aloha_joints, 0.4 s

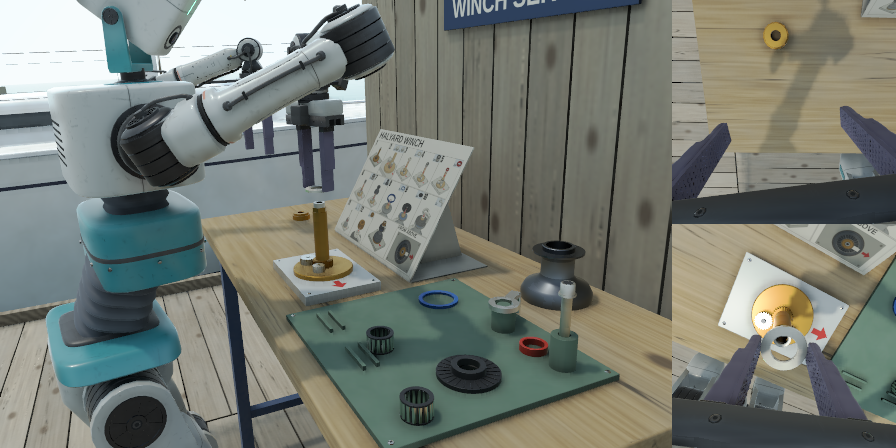R joints 117 28 -97 108 -65 89 -111, 382 -81 199, -1 -1 -100, 16 -99 1, 53. L joints 109 64 -89 93 -80 108 -149, 450 379 219, 0 0 -100, 0 -100 0, 128. Torso joints 365. Base. Camera -129 -1034 429, 48 83 -28, 86 -51 -5
[1.906, 1.110, -1.546, 1.626, -1.398, 1.885, -2.594, 1.00, 2.046, 0.490, -1.694, 1.881, -1.137, 1.554, -1.940, 0.41, 0.365, 0.000, 0.000, 0.000]

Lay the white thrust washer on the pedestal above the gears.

[1.906, 1.110, -1.545, 1.626, -1.397, 1.885, -2.595, 1.00, 2.020, 0.485, -1.707, 1.896, -1.169, 1.522, -1.926, 0.35, 0.365, 0.000, 0.000, 0.000]
